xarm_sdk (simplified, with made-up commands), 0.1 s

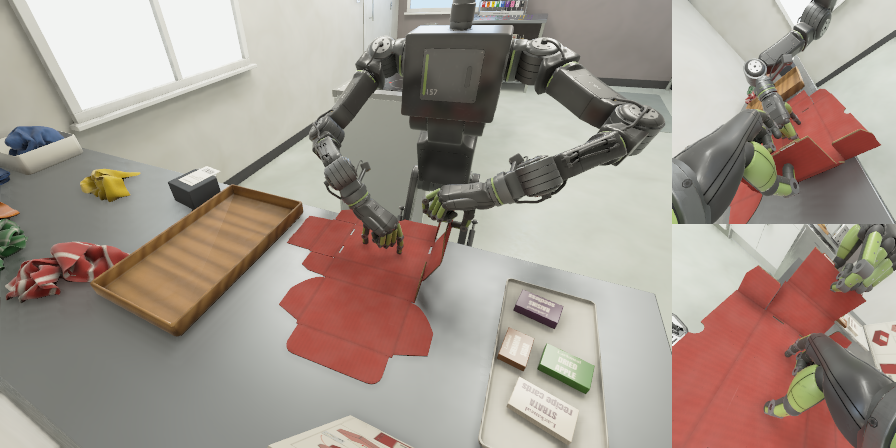R 527 -59 876, 0 0 -100, 8 100 0, 53, tips 15 1 125, 15 95 125, 6 43 73, -10 41 64, -22 40 58. L 514 75 973, 2 -31 -95, -7 95 -31, 27, tips 16 -17 107, 16 -75 108, 6 -44 74, -10 -41 66, -21 -39 59. Base. Camera 1168 131 1450, -71 -36 -60, -41 91 -6
right.set_servo_cartesian([527.5, -58.7, 876.3, -179.7, -0.1, 175.4])
right.set_gripper_position(470)
right.move_thumb(15.1, 1.0, 124.8)
right.move_index(15.0, 94.8, 125.3)
right.move_middle(6.1, 43.3, 73.0)
right.move_ring(-10.0, 40.9, 64.4)
right.move_little(-21.5, 39.5, 58.3)
left.set_servo_cartesian([514.4, 75.0, 972.8, -161.7, 0.1, -175.8])
left.set_gripper_position(239)
left.move_thumb(16.0, -17.5, 106.9)
left.move_index(16.4, -75.4, 107.7)
left.move_middle(6.0, -43.5, 73.9)
left.move_ring(-9.7, -40.7, 66.3)
left.move_little(-21.3, -39.1, 59.4)
base.move(0.0, 0.0, 0.0)

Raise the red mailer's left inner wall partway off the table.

right.set_servo_cartesian([525.6, -62.6, 861.2, -178.5, -0.6, 175.2])
right.set_gripper_position(478)
right.move_thumb(15.0, -0.6, 124.7)
right.move_index(15.3, 93.7, 126.1)
right.move_middle(6.1, 43.3, 73.1)
right.move_ring(-10.1, 41.0, 63.8)
right.move_little(-20.7, 39.7, 57.8)
left.set_servo_cartesian([514.3, 37.4, 977.6, -161.6, -0.1, -175.8])
left.set_gripper_position(225)
left.move_thumb(16.8, -19.4, 106.6)
left.move_index(16.3, -75.1, 108.0)
left.move_middle(6.0, -43.5, 74.0)
left.move_ring(-9.6, -40.3, 65.8)
left.move_little(-21.5, -39.1, 59.4)
